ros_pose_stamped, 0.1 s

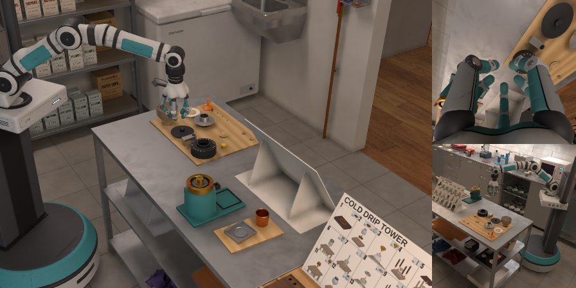R 715 222 1012, 0 0 -100, 81 58 0, 40, tips 0 -28 146, 27 -8 147, 17 23 146, -16 23 147, -27 -9 147. Base. Camera 1690 -1516 2146, -35 76 -54, 91 42 1
pose: {position: {x: 0.7149, y: 0.2225, z: 1.0119}, orientation: {x: 0.458, y: 0.889, z: 0.000, w: 0.001}}
gripper: {position: 0.0403}
thumb: {thumb_x: 0.0000, thumb_y: -0.0279, thumb_z: 0.1463}
index: {index_x: 0.0267, index_y: -0.0084, index_z: 0.1467}
middle: {middle_x: 0.0168, middle_y: 0.0230, middle_z: 0.1464}
ring: {ring_x: -0.0162, ring_y: 0.0229, ring_z: 0.1468}
little: {little_x: -0.0268, little_y: -0.0087, little_z: 0.1466}
base: {forward: 0.0000, left: 0.0000, turn_left: 0.000}

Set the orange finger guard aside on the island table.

pose: {position: {x: 0.7153, y: 0.2225, z: 1.0116}, orientation: {x: 0.459, y: 0.889, z: 0.000, w: 0.000}}
gripper: {position: 0.0404}
thumb: {thumb_x: 0.0000, thumb_y: -0.0280, thumb_z: 0.1463}
index: {index_x: 0.0268, index_y: -0.0085, index_z: 0.1467}
middle: {middle_x: 0.0169, middle_y: 0.0231, middle_z: 0.1463}
ring: {ring_x: -0.0162, ring_y: 0.0230, ring_z: 0.1468}
little: {little_x: -0.0268, little_y: -0.0088, little_z: 0.1465}
base: {forward: -0.0444, left: 0.0309, turn_left: 0.000}
